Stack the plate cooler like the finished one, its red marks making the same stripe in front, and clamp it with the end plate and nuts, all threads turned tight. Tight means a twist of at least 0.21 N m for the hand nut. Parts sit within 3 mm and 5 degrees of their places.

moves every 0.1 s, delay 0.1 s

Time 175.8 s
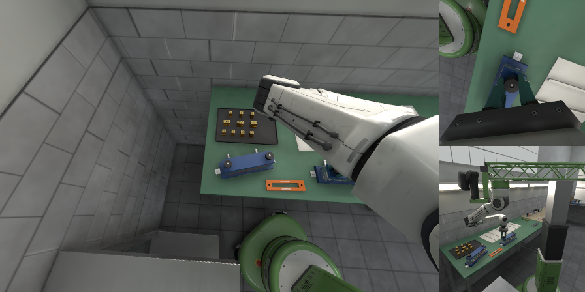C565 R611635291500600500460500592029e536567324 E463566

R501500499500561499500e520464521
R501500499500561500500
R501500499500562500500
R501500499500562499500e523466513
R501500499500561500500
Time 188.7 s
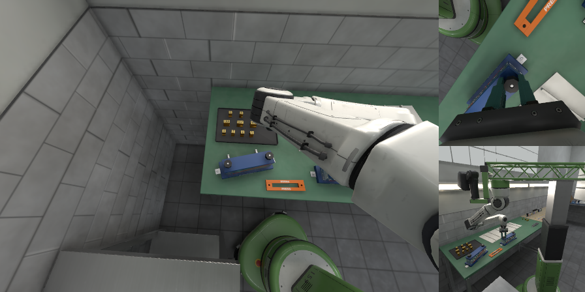C565 R611636291500600500432500573029e533574318 E463566

R500500499500561500500e518464526
R500500499500561500500
R500500499500562500500
R500500499500562500500e522465518
R500500499500561500500
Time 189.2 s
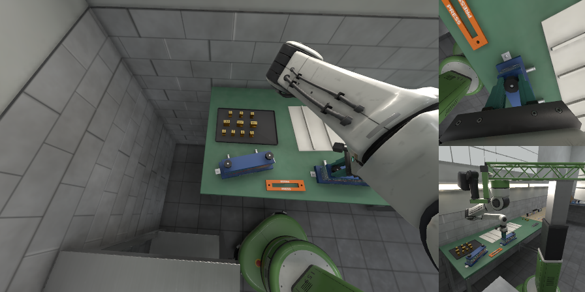C565 R611636291500600500536500593029e542556331 E463566

R500500499500561500500e525466513
R500500499500561500500
R500500499500561500500
R500500499500561500500e528469506
R500500499500562500500
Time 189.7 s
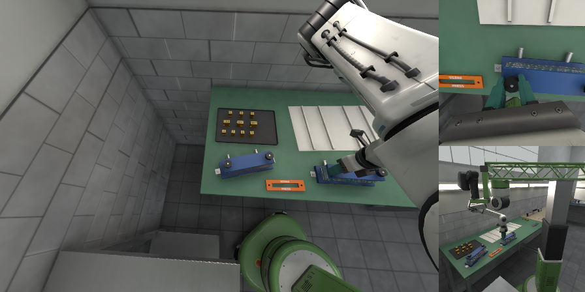C565 R611636291500600500599500510029e555539337 E463566

R500500499500562500500
R500500499500561500500e530471500
R500500499500561500500
R500500499500561500500
R500500499500560500500
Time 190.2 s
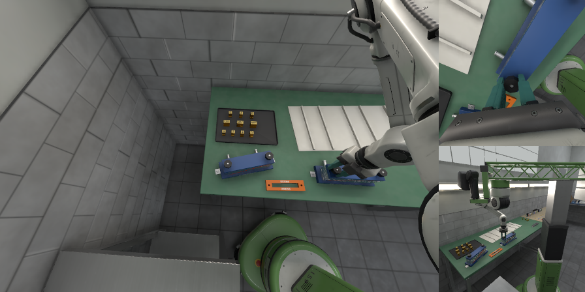C565 R611636291500600500553500415029e571523338 E463566

R500500499500554500500e512492498
R500500499500544500511e503499499
R500500499500526500500
R500500499500510500500
hold
